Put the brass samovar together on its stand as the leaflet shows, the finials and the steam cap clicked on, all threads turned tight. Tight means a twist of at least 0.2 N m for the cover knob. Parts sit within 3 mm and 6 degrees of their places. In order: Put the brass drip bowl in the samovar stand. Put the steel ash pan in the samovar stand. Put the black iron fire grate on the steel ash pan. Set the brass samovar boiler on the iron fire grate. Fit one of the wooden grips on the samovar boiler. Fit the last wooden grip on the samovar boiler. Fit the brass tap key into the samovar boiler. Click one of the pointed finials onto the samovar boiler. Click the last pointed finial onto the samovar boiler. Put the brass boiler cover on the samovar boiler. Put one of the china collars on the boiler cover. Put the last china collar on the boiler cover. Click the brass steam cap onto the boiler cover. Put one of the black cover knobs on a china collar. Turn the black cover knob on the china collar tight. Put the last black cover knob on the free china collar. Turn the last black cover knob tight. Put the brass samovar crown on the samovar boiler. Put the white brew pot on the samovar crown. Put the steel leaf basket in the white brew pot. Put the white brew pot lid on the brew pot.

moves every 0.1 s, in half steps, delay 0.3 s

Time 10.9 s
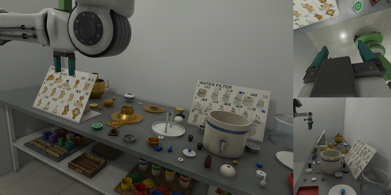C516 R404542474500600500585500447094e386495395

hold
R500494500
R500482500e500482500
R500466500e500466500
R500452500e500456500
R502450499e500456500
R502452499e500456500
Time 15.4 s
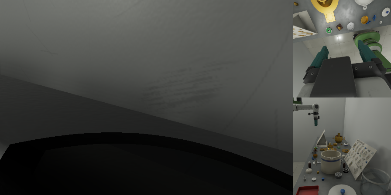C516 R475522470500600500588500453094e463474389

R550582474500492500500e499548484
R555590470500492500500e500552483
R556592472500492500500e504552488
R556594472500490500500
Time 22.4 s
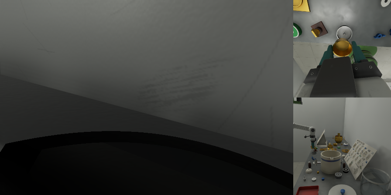C516 R486593452500600500597500477058e468513374

B523504500
B529505500
B534506500
B538506500
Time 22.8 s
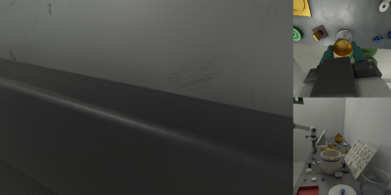C516 R487593457500600500597500477058e470513379

B540506500
B541507499
B541507499
B540507500
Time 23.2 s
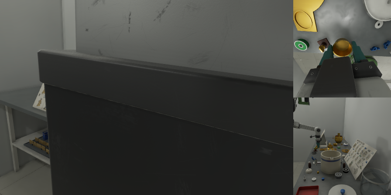C516 R492593471500600500597500477058e475513393

B537506500
B532505500
B527505500
B521504500
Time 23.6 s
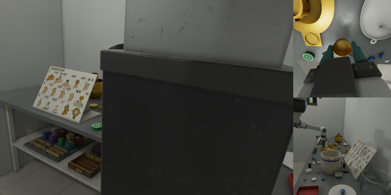C516 R498593488500600500597500477058e481513410

B514502500
B507501500
hold
hold
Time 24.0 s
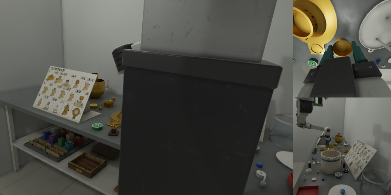C516 R502593500500600500597500477058e484513422

hold
R479500497500504500500
R455500494500510500500
R428498493500514500500
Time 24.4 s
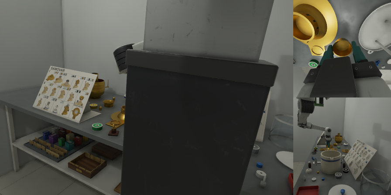C516 R502593502500600500597500477058e485513424

R412498492500518500500
R405498492500518500500
R408500493501518502500
R425506493501516502500
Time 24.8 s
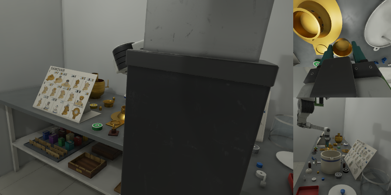C516 R494593501500600500596500471058e484512422

R448512494500514500500
R473522499500510500500e502502511
R490528500501508502500
R499520498
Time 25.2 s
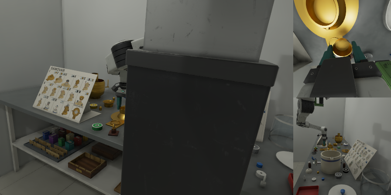C516 R475594499500600500591500459058e483510421

hold
hold
hold
R481510496499500498500
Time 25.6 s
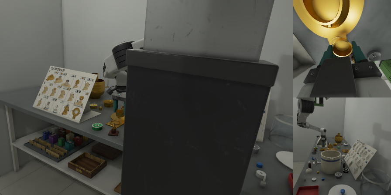C516 R472599499500600500588500453058e484511422

R464524493
R468534495
R483538497
R492532498
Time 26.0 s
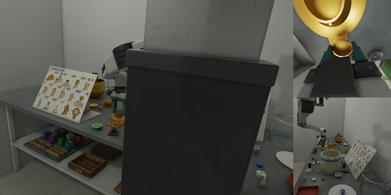C516 R469600498500600500588500453058e484512422

R497522499
R500514500
R500514500
R500510500
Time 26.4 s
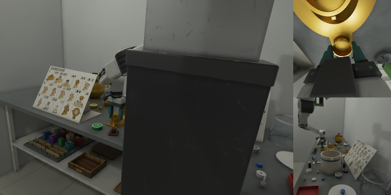C516 R465608498501600500588499453058e486516425

R500506500
hold
hold
R500500500500500500510
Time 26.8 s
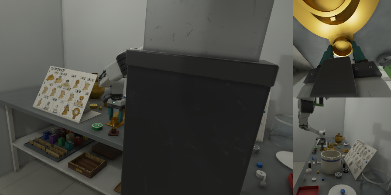C516 R465610498500600500588500453058e487517426

hold
hold
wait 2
R502500499
hold
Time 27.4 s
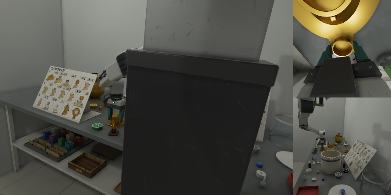C516 R465610498500600500588500453068e488517426

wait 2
R500476500
R502454499500500500460
R503440493500502500460e478464479
R509440484500508500460
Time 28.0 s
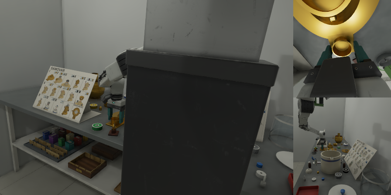C516 R465611498500600500588500453068e488518426

R517456472500520500500
R525476462499532498500
R527488455499538498500
R528494449500540500500
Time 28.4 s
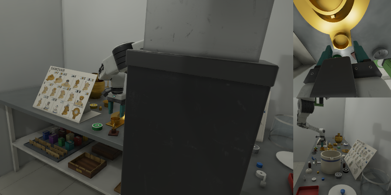C516 R466599496500600500587500451068e484511421

R532496447500540500500
R532496447499538498500
R533498449499538498460e497484453
R533502449500540500467
